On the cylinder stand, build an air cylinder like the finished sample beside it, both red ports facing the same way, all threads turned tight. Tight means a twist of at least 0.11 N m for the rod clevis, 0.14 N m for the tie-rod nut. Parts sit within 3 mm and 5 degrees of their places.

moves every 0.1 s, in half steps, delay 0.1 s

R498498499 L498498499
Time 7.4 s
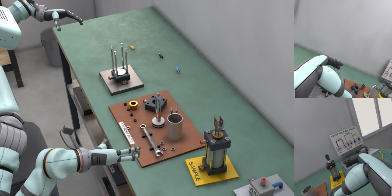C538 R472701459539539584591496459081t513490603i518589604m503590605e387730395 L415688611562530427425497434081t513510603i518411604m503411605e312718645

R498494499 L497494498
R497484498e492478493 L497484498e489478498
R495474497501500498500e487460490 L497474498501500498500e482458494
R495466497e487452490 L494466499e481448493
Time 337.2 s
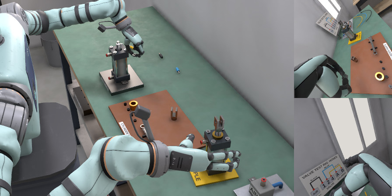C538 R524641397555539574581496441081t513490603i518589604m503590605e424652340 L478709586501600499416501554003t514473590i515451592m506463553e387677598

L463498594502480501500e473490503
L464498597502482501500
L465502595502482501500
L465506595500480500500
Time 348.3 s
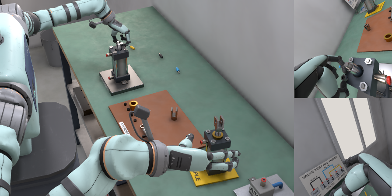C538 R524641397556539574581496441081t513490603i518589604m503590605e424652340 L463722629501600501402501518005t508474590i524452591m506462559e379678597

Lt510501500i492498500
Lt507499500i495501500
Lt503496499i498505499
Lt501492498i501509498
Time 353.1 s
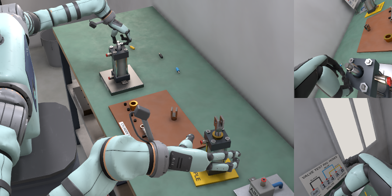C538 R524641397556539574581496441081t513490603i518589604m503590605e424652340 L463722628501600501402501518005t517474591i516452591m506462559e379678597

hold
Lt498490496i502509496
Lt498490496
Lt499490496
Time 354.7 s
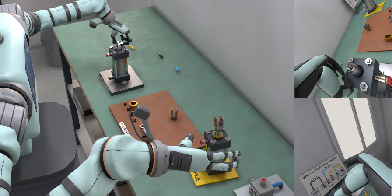C538 R524641397556539574581496441081t513490603i518589604m503590605e424652340 L463722629501600501402501518005t518474590i515451590m506462559e379678597

Lt497492497i502508496
hold
Lt496491496
Li502508495
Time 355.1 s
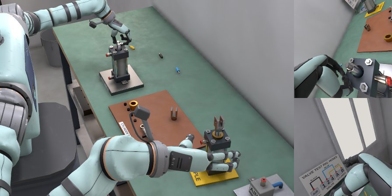C538 R524641397556539574581496441081t513490603i518589604m503590605e424652340 L463722628501600501402501518005t517474591i516452592m506462559e379678597

Lt497490496
Lt498490496i501509496
Lt499490496
hold
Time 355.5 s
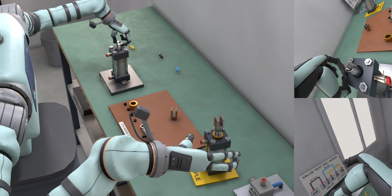C538 R524641397556539574581496441081t513490603i518589604m503590605e424652340 L463722628501600501402501518003t513473591i520453591m506462559e379678597

Lt497499500i501499500
Lt496501499i502496500
Lt497502499
Lt501502499i500495500
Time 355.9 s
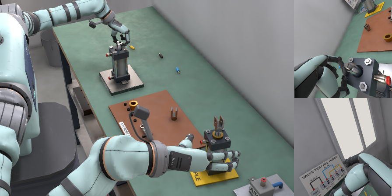C538 R524641397556539574581496441081t513490603i518589604m503590605e424652340 L463722628501600501402501518003t509473591i523454591m506462559e379678597

Lt506502500i495496500
Lt510502500i492497500
Lt509502500
Lt506499499i496502499
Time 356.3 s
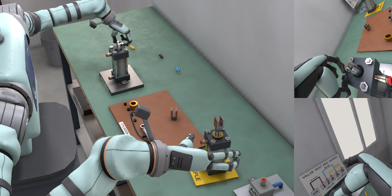C538 R524641397556539574581496441081t513490603i518589604m503590605e424652340 L463722629501600501402501518007t511475590i521449591m506462559e379678597

Lt502494498i499507498
Lt500490498i501510497
Lt498491498i502509497
hold
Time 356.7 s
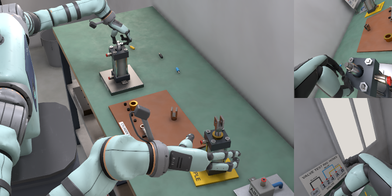C538 R524641397556539574581496441081t513490603i518589604m503590605e424652340 L463722629501600501402501518005t518474590i515451590m506462559e379678597

Lt497492497
Lt497491496
Li501508496
Lt498491496
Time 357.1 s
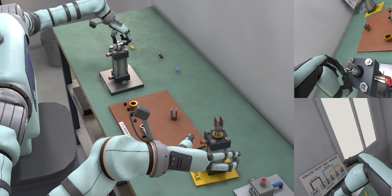C538 R524641397556539574581496441081t513490603i518589604m503590605e424652340 L463722628501600501402501518004t516474591i517452591m506462559e379678597

Lt498490496i500509496
Li499508496
hold
Lt498498500i502501500
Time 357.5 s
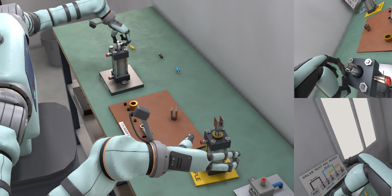C538 R524641397556539574581496441081t513490603i518589604m503590605e424652340 L463722628501600501402501518003t512473591i520454591m506462559e379678597

Lt496501500i503498500
Li503496500
Lt499502499
Lt504502499i497496500
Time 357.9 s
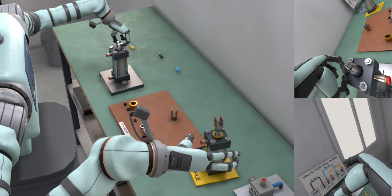C538 R524641397556539574581496441081t513490603i518589604m503590605e424652340 L463722629501600501402501518004t508474591i523452591m506462559e379678597

Lt508502500i493496500
Lt509502500i491497500
Lt507500500i494500500
Lt503496499i498505499
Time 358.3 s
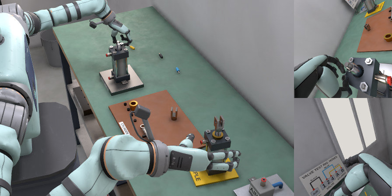C538 R524641397556539574581496441081t513490603i518589604m503590605e424652340 L463722629501600501402501518008t513476590i519448591m506462559e379678597

Lt501492498i501510497
Lt500490497i502511496
Lt498492498
Lt497491497
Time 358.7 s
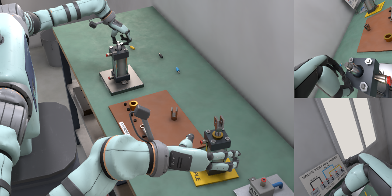C538 R524641397556539574581496441081t513490603i518589604m503590605e424652340 L463722629501600501402501518005t518474590i516451591m506462559e379678597

hold
Lt497491496
Lt497490496i501508496
hold
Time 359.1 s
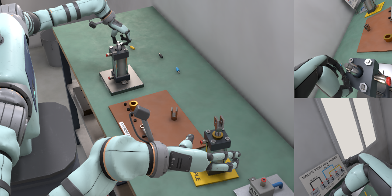C538 R524641397556539574581496441081t513490603i518589604m503590605e424652340 L463722628501600501402501518004t516474591i517452591m506462559e379678597

Li501508496
Lt498489496i501508496
hold
Lt496499499i504500500
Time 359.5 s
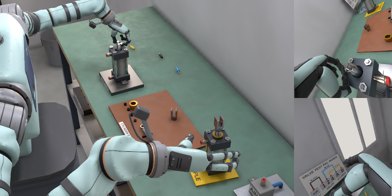C538 R524641397556539574581496441081t513490603i518589604m503590605e424652340 L463722628501600501402501518003t513473592i520453591m506462559e379678597

Lt496501499i504496500
Lt497502499i503495500
Lt501502499i499495500
Lt506502499i494496500
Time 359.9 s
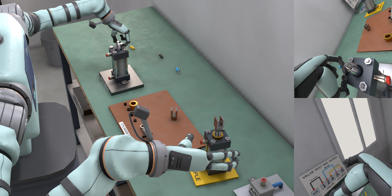C538 R524641397556539574581496441081t513490603i518589604m503590605e424652340 L463722629501600501402501518004t508474591i524452591m506462559e379678597

Lt509502500i491497500
Lt508501500i493499500
Lt505498499i497503499
Lt502493498i500508498
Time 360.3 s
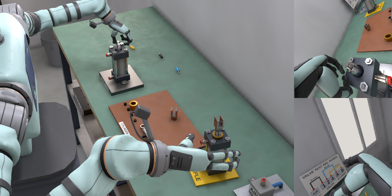C538 R524641397556539574581496441081t513490603i518589604m503590605e424652340 L463722629501600501402501518009t516476590i516448591m506462559e379678597

Lt500490497i501511497
Lt498492498
Lt498492498
Lt498492497i502507496
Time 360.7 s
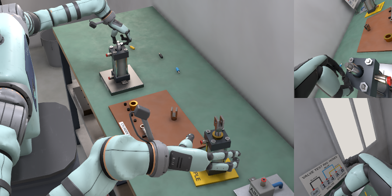C538 R524641397556539574581496441081t513490603i518589604m503590605e424652340 L463722629501600501402501518004t518474590i515452591m506462559e379678597

Lt497491497i502508496
Lt497491496
Li502508496
Lt498490496
